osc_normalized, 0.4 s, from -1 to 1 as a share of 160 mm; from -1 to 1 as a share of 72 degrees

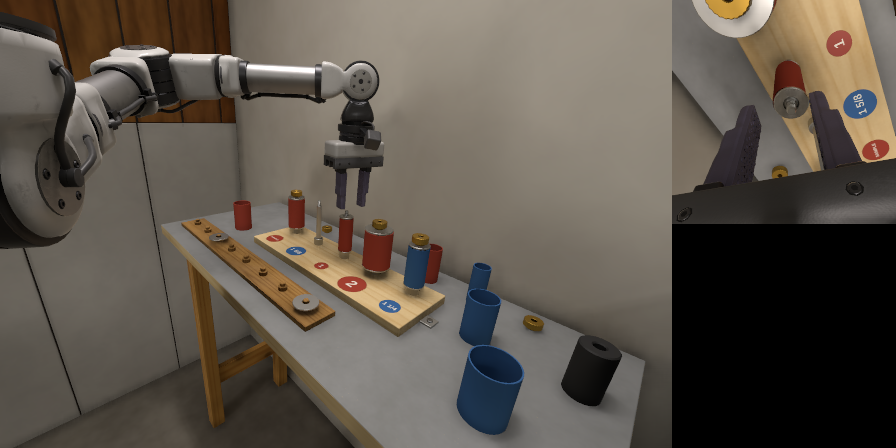R 713 -126 149, 0 1 -100, -80 60 0, 38. Base. Camera 137 -335 327, 86 36 -35, 40 -92 4

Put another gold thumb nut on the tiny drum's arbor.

[-0.093, -0.517, 0.120, 0.012, -0.011, -0.165, 0.21, 0.000, 0.000, 0.000]
